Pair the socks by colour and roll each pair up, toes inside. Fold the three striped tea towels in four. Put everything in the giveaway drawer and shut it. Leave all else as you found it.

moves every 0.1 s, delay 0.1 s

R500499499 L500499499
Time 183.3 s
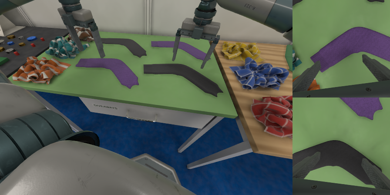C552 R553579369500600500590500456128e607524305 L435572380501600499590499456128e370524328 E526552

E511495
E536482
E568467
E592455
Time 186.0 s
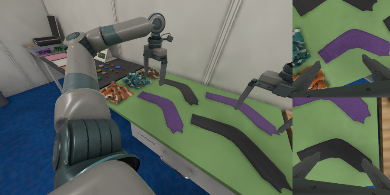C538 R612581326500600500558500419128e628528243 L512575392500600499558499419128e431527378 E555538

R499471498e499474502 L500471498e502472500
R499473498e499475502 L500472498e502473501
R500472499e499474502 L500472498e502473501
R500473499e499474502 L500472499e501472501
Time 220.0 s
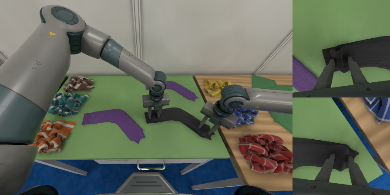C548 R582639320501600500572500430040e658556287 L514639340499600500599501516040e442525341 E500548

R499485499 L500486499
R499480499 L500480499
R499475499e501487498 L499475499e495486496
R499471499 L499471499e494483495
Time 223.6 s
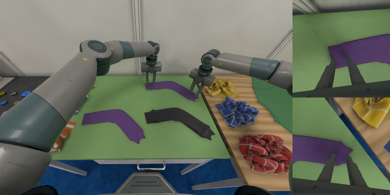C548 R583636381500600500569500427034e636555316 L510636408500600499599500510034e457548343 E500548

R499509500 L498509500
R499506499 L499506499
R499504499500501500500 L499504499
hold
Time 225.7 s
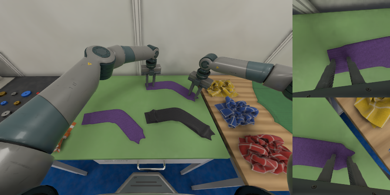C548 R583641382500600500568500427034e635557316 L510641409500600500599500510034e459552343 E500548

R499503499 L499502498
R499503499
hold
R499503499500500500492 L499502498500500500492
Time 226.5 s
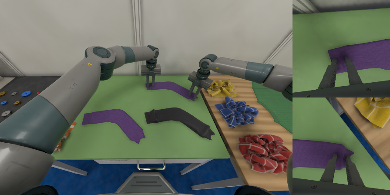C548 R583641383499600500568501427026e635558317 L510641409500600500599500510026e459553343 E500548

hold
L499502498
hold
R499503499500500500494 L499502498500500500494
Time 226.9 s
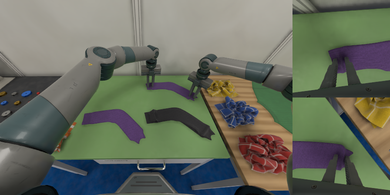C548 R583641383500600500568500427022e635558317 L510641409500600500599500510022e459553343 E500548

hold
R500502498
L499503499
R500502498499500499494 L499503499499500500494
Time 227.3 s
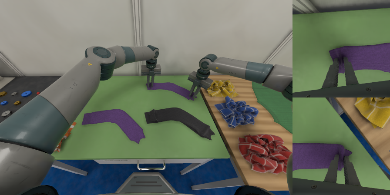C548 R583641383499600501568501427016e635558317 L510641409500600500599500510016e459553343 E500548

hold
L499502498
R500502499500500500500
R500503499500500500496 L499503498500500500496
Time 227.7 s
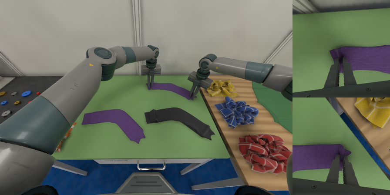C548 R583641383500600500568500427011e635558317 L510641410500600499599500510011e460553343 E500548

hold
R500502498500500500503 L499502498
hold
R500502498499500499495 L499503498
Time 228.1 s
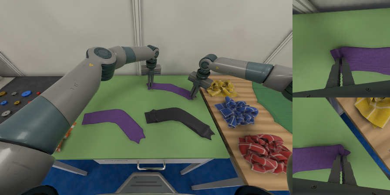C548 R583641383499600501568501427006e635558317 L510641410500600500599500510006e460553343 E500548

hold
R499503498
L499502498
R500502498500500500500
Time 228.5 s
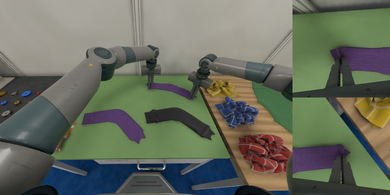C548 R583641383500600500568500427003e635558317 L510641409500600500599500510006e460553343 E500548

L499503498
hold
hold
L499502498
R499503498
hold
L499503498
R500502498
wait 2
L499502498
R500503498
hold
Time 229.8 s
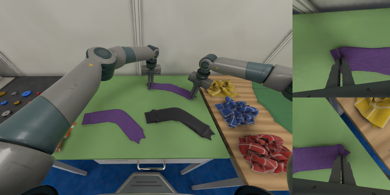C548 R583641383499600501568501427003e635558317 L510641409500600500599500510006e460553343 E500548

L499503498
R499502498
hold
hold
R500503498 L499502498
hold
L499503498
R500502498
hold
L499502498
hold
R499503498 L499503498
hold
hold
R500502498 L499502498
hold
L499503498
R500503498
hold
L499502498
R500502498
L499503498
hold
hold
R499503499
L499502498
hold
R500502498 L499503498
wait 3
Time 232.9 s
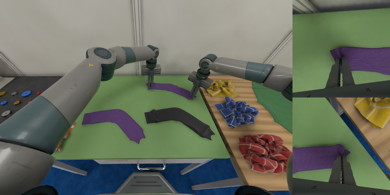C548 R583641383499600501568501427003e635558317 L510641410500600500599500510006e460553343 E500548

R500503498
L499502498
hold
L499503498
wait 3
R499493499 L500494498
R499484500 L502485497
R498476501 L503477497
R497471500 L502471496
R496471499 L501471495
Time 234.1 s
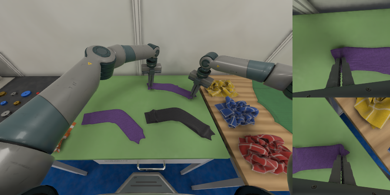C548 R583637382500600500568500427003e635555316 L511637409500600499599500510005e459550343 E500548

R495473499 L500473494
R494476499 L500476494
R493479499 L499478494
R491480497 L496481492
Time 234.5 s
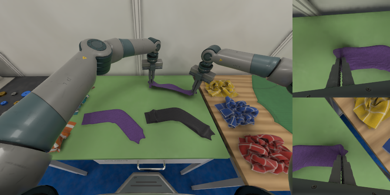C548 R581629383500600500568500427003e635552317 L511629408500600500599500510005e457545343 E500548

R487481495 L491482490e486484499
R480482491 L484482487
R474483487 L476483484
R467483483499499500500 L470483481
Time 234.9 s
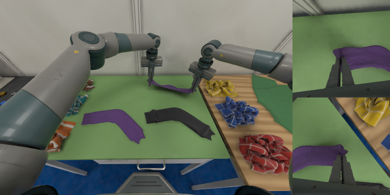C548 R577623381500600500568500427003e634549318 L508623405500600500599500510005e449538343 E500548

R463484480 L463484478
R458485476e484491513 L458485476500499499500
R455486474 L454486474e446480493
R452487472 L451487473
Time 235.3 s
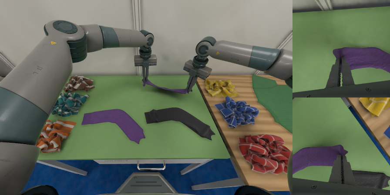C548 R567618376500600500569500427003e631547320 L499619399500600500599500510005e437533342 E500548

R451488471 L449487472
R451490470500499500500 L449490471
R452491471 L450491472e449488484
R455493472 L453494473e454488483
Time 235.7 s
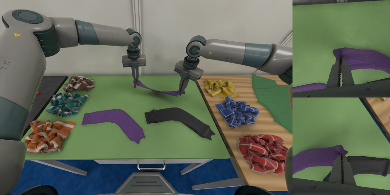C548 R552615367500600500569500427003e626545324 L484615391501600500599499511005e419526338 E500548

R457495473 L456495474e458491483
R460497474 L460497474
R461498475 L462498475
R462499475 L462499475
